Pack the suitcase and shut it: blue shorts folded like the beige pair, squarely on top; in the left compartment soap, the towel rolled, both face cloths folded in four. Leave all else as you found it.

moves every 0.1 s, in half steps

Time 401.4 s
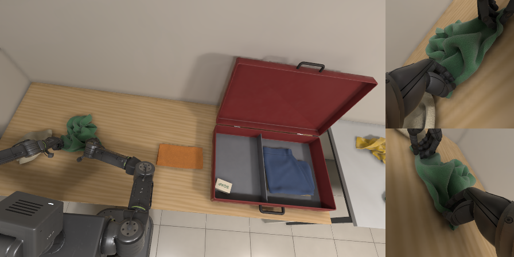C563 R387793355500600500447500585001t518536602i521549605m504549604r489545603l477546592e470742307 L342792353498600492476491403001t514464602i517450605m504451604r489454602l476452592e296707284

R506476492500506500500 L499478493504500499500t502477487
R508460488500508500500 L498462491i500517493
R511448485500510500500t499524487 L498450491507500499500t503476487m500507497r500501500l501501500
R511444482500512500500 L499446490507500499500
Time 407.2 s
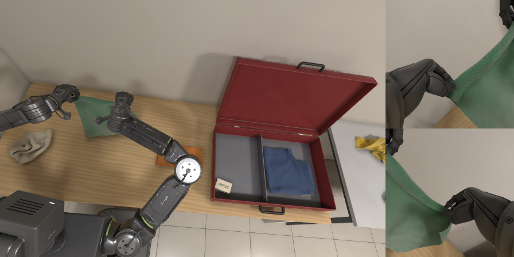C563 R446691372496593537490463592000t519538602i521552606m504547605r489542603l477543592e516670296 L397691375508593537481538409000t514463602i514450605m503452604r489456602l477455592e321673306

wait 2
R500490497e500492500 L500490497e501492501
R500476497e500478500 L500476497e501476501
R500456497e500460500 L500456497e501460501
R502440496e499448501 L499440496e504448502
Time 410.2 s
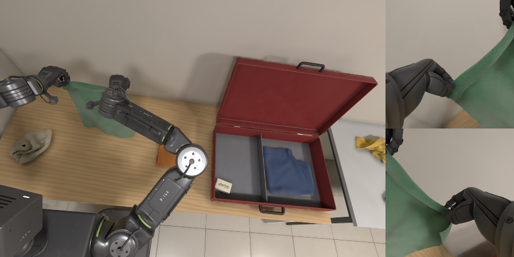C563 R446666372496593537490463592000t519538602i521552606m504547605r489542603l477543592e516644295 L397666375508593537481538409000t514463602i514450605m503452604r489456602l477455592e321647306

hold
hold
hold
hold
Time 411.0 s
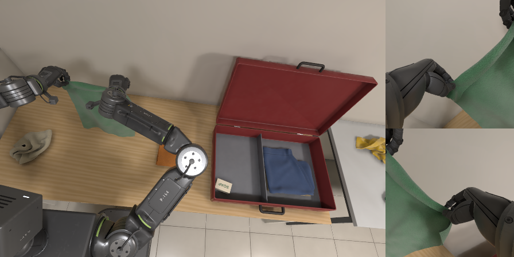C563 R446666372496593537490463592000t519538602i521552606m504547605r489542603l477543592e516644295 L397666375508593537481538409000t514463602i514450605m503452604r489456602l477455592e321647306

hold
hold
hold
hold
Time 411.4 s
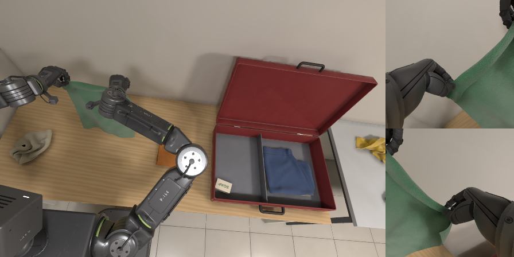C563 R446666372496593537490463592000t519538602i521552606m504547605r489542603l477543592e516644295 L397666375508593537481538409000t514463602i514450605m503452604r489456602l477455592e321647306

hold
hold
hold
hold
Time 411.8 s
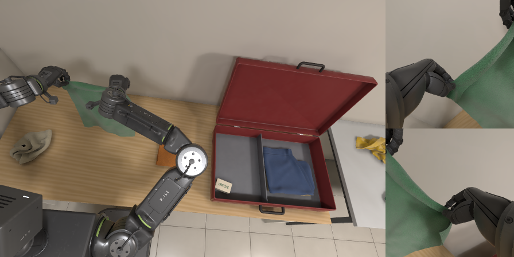C563 R446666372496593537490463592000t519538602i521552606m504547605r489542603l477543592e516644295 L397666375508593537481538409000t514463602i514450605m503452604r489456602l477455592e321647306

hold
hold
hold
hold
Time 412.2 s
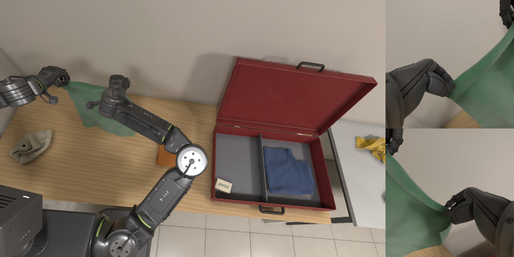C563 R446666372496593537490463592000t519538602i521552606m504547605r489542603l477543592e516644295 L397666375508593537481538409000t514463602i514450605m503452604r489456602l477455592e321647306

hold
hold
hold
hold
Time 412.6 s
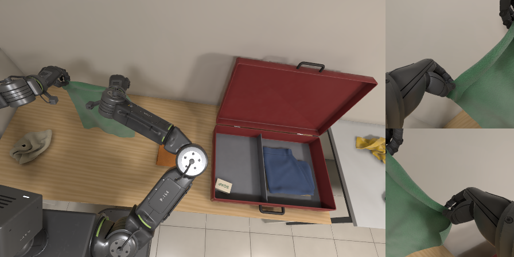C563 R446666372496593537490463592000t519538602i521552606m504547605r489542603l477543592e516644295 L397666375508593537481538409000t514463602i514450605m503452604r489456602l477455592e321647306

hold
R501502516504500502500 L501510516503500500500
R503508535507500502500 L504524534507500499500
R505512553510500502500 L506536551510500499500
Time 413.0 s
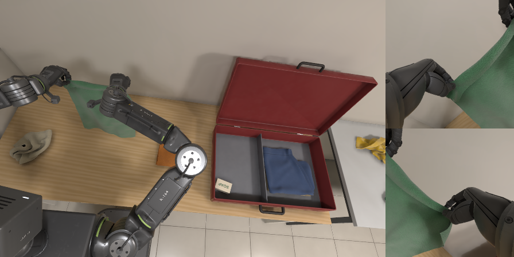C563 R446667375495592539490461591000t519538602i521552606m504547605r489542603l477543592e515645296 L397668378508592539481539410000t514463602i514450605m503452604r489456602l477455592e321648307

R506516560511500500500 L508540558511500498500
R506516560513500502500 L506540560511500498500
R506514557513500502500 L506538557511500498500
R505512555513500502500e484518521 L508538556513500496500
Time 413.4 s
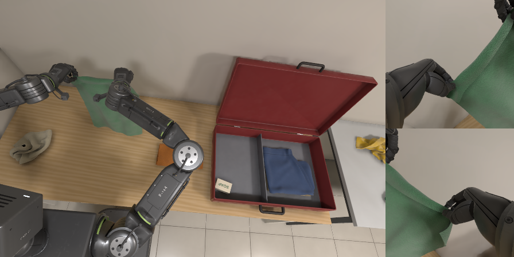C563 R447669385495589544490455589000t519538602i521552606m504547605r489542603l477543592e514649300 L399675388509590544482545412000t514463602i514450605m503452604r489456602l477455592e324653310

R505514555514500501500e481516520 L508538556513500496500
R505514558514500501500 L506540557513500496500
R505516558513500502500 L506540560511500498500e527526524
R506514560513500502500 L506540560513498499500t503476487
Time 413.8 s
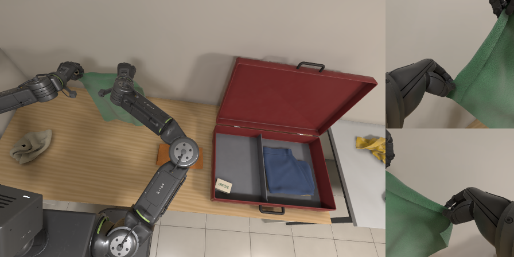C563 R448672395494586550490449586000t519538602i521552606m504547605r489542603l477543592e511651303 L400681399510586549482550415000t514463602i514450605m503452604r489456602l477455592e327658314

R506514557513500502500 L506538557513498499500
R505516547513500502500 L505540547514500498500r500501500
R503520533511500500500 L504542534511500498500
R501528507506500500500 L502544511504500499500m500508497
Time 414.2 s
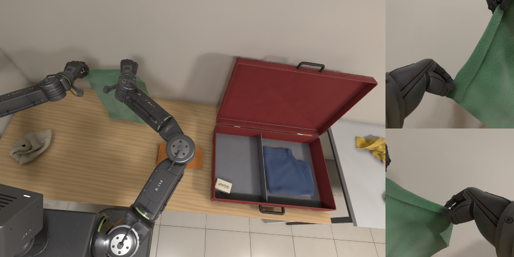C563 R449675404494583555490444582000t519538602i521552607m504547605r489542603l477543592e508655306 L401688407511583554483556419000t514462602i514450606m503452605r489457602l477455592e331663317

R499536482497500500500 L501546486497500500500t503476486
R499542455492500500500 L499548463490500501500i503520492
R498546436487500498500e525506485 L498550445489500502500m501508496e482510492
R499550428486500499500e526504484 L496552436486500502500r500501500l500501500
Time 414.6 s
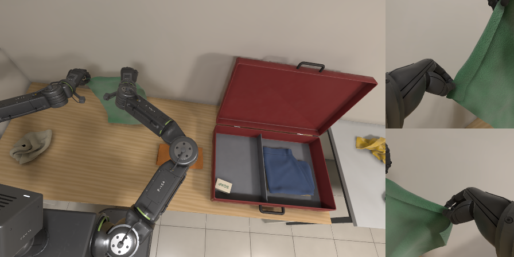C563 R448682397494585552490448585000t519538602i521552607m504547605r489542603l477543592e511658305 L401696401510586551483552416000t514462602i513450606m502453605r489457602l477455592e329666317

R497552426485498498500 L497552432486500502500
R497552426485498498500 L496552433486500502500
R496550425487498498500 L497550435487500504500
R497548426487500498500 L496548433489500502500
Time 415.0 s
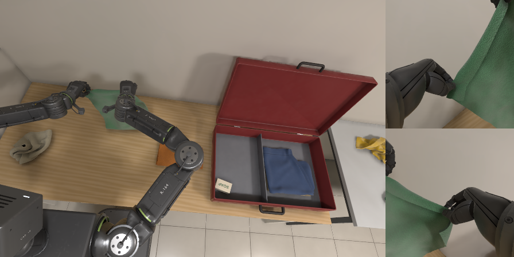C563 R448691385494589546489454588000t519538602i521552607m504547605r489542603l477543592e516659302 L400704391509589545482546413000t514462602i513450606m503453605r489458602l477456592e325668315

R497548426487500498500 L496546433489500502500
R496546428487500498500 L496546433489500502500
R496546428487498498500e516508488 L496546436489502502500e486510491
R496546430489498500500e515508489 L497546438489502502500
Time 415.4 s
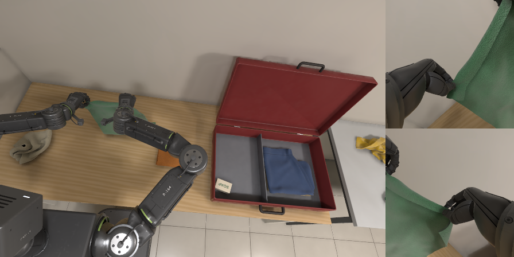C563 R447698374495592540488460591000t519538602i521552606m504547605r489542603l477543592e519662300 L400712380509592539481540410000t514462602i513450606m503453605r489458602l477456592e322671313

R497548432489498500500 L495546439489500502500
R497548432489498500500 L497544440487500504500i503520492
R497548435487500498500 L497546440487500504500
R497548435489500497500 L498546442489500502500
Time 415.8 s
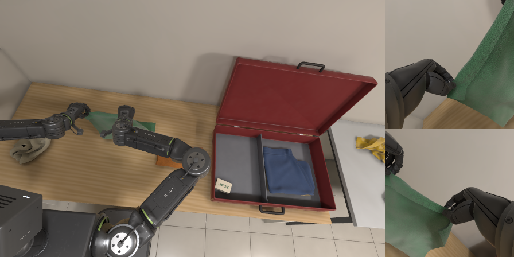C563 R447706363495594535488465593000t519538602i521552606m504547605r489542603l477543592e522664298 L399720371507594533481534408000t516462602i516450606m503454604r489458602l477456592e320673312

R497548435489500497500 L497546443489500502500
R497548435487498498500e509514495 L497546443489502502500t501475486i500521491
R496548436489498500500e507514496 L498546445489502502500
R497550438489498500500e501514499 L498546445489502502500
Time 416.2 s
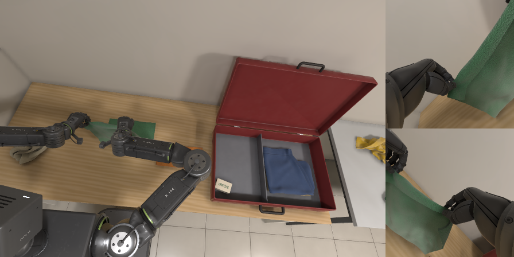C563 R446715353496596529487471595000t519538602i521552606m504547605r489542603l477543592e523666297 L398728362506596528480528406000t516462603i516450606m503454604r489458602l477456592e318676310

R497550438487500498500 L498546448489500502500m501507497
R497550438489500497500 L498546448490500504500
R497550440489500497500 L498546448489500502500
R497550440489498497500 L498546450489500502500e500514500
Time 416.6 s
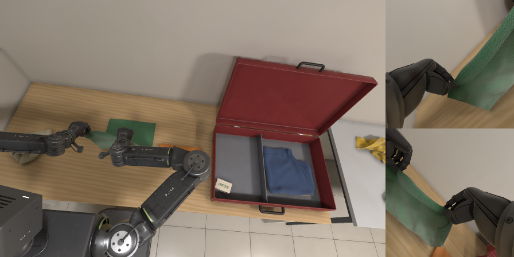C563 R445723343497597523486477596000t519538602i521552606m504547605r489542603l477543592e523670297 L398735353505597522479523405000t516462603i516450606m503454605r489458602l477456592e318679310

R497550443489498500500 L496546452489500502500
R497550443489498500500 L498546453489500502500r500501500
R497550446489498500500e494514505 L498546453490502504500
R498550448487500498500e488502511 L498546453490502504500
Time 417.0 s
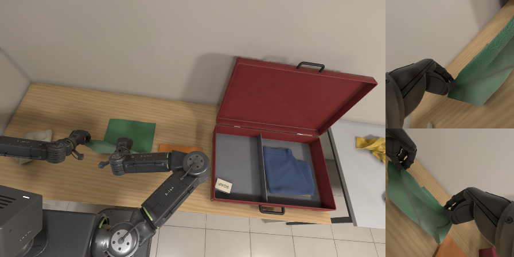C563 R445732334497598517485483597000t519538602i521552606m504546605r489542603l477543592e523674297 L398743346503599516478517404000t516462603i516450606m503454605r489459602l477456592e318682310

R496550449489500497500e488504514 L498544456489500502500
R495548450489500497500e488512514 L498544456489500502500
R496550449490498498500e491522511 L496546457489500502500
R498552450489498500500 L498548456490500501500
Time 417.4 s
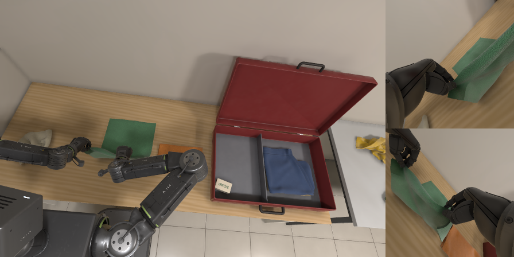C563 R444740326498599511485488598000t519538602i521552606m504546605r489542603l477543592e521675299 L397751339502599510478510403000t516462603i516450606m503454605r489459602l477456592e318686310

R498558448487498498500 L499552455489500502500
R497566443485498498500 L498560450487500504500
R497576438483498496500 L497568446483502505500e511530500
R496584436480498496500i496478491 L495576442480502505500l500501500e511530500
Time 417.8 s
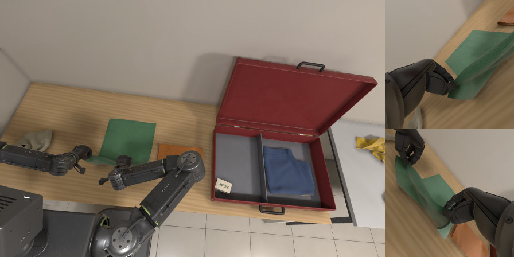C563 R444751317499600503484497599000t519538602i521552606m504546605r489542603l477543592e520682301 L397760331500600503478503403000t516462603i516450606m503454605r489459602l477456592e319692309

R496588433479498495500 L497580440479502503500
R496590436478498496500t499524486e479554506 L498582442479500503500
R497588440478498496500i500476490e479552503 L497582443480500505500
R498586445478498496500r500499500e482550501 L498580448480500505500
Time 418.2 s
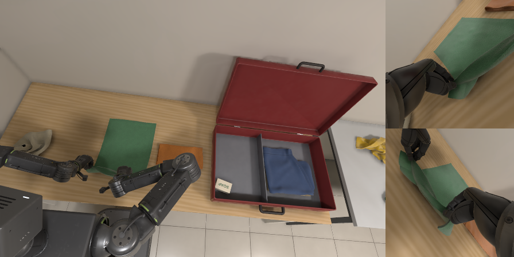C563 R443766307502600491482509598000t519539602i517552607m504544604r489542603l477543592e516691302 L396774321498600491477491403000t516462603i516450606m503454605r489459602l477457592e321698309

R498580450480498496500e488554492 L496576452480502505500t501474485
R499556463e492542491 L499554466
R499530479493500498500e496526493
L500510492496500501500
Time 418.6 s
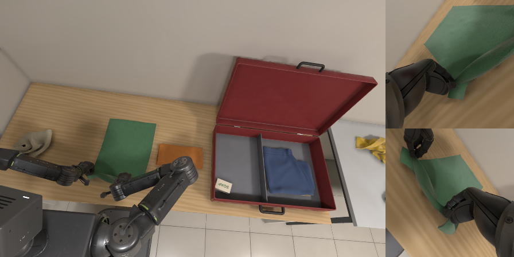C563 R443775301503599484482517597000t520539602i520552607m504544604r489541603l477543592e514699301 L396782316496599484477483404000t516462603i516450606m503454605r489459602l477457592e323703308

hold
hold
L499498499
hold
R500508494497500500500 L499502493
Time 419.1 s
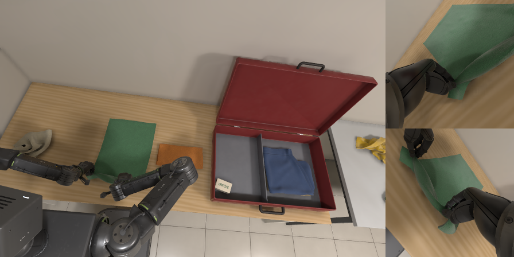C563 R443775301503599483482517597000t520539602i520552607m504544604r489541603l477543592e514699301 L396783316496598483477482404000t516462603i516450606m503454605r489459602l477457592e323703308

R501526483494500500500 L499510484499500501500
R501544475492500500500 L498518474496500501500
R501554469492500500500 L498522469
R501554472493500498500 L498524472494500500500
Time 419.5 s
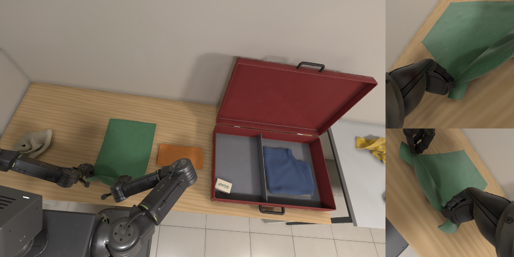C563 R443780298503598480482521596000t520539602i520552607m504544604r489541603l477543592e514703300 L395785313495598481477480405000t516462603i516450606m503454605r489459602l477457592e324705308

R502550476e487528495 L499526482496500501500
R502544482496500498500 L500528492496500501500
R502540487 L500528497496500501500
R502532490497500500500t496520489i497480492m500498498r500502500l499501500 L500524497t501478488i500518493m501505498r500497500l499498501
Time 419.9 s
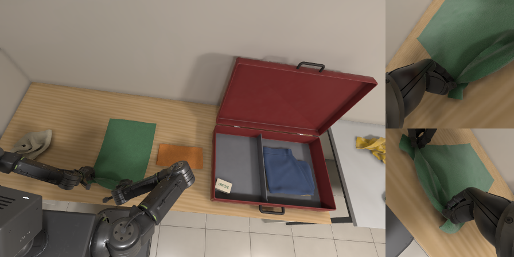C563 R443788295504597477483523596000t520539602i520552607m504544604r489541603l477543592e512707299 L395789311495598479477478405000t516462603i516450606m503454605r489459602l477457592e325707307

R503520494t494504497i498492496m500506500r500506500l499508501 L500514494500500500500t499497497i501504498m500494500r500490501l498490502
Rt493484502i498507498m500512501r499520500l499515501 L499506493t497519502i502488500m500483501r500480501l499478501
Rt492476503i498512499m500515502r500521500l500517500 L499502493504500499500t497527502i503486500m500479501r500479500l501476499
Rt492474503i499513499m500516501 L499500493t496530501i502482499m500482500r501486499
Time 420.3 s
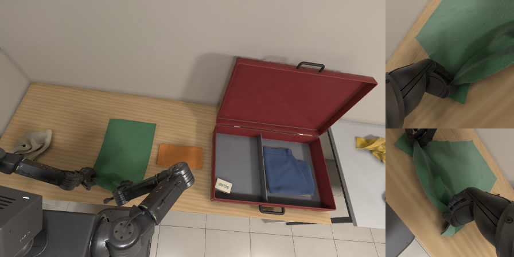C563 R443791295504597477483524596015t515528603i518556605m504554605r489557603l476556593e512709298 L395791310495598479477478405020t514474604i517442606m503440606r489442603l475439593e325709307

Rt497484501i499508500l501506499 Lt499516500i501487499m500491500r501492499
Rt499495500i500502500m500505500l501506499 L499498493503500500500t500505500i501490499r500494499l501497499
Rt501501500l500504499 L499500493503500500500i500494499
L500500492503500500500m500499500
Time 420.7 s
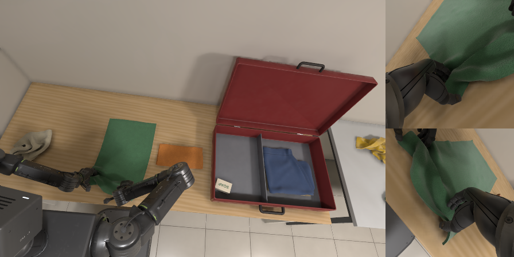C563 R443791295504597477483524596038t512514605i518564605m504564605r489564602l477565592e512709298 L395791309495598480477480405046t513490605i518430605m503431605r490433602l477431592e325709306

L500500492504500499500t500499500
Le501500501
L499498493i500500501m500501500
R500498497 L500498494i500501501
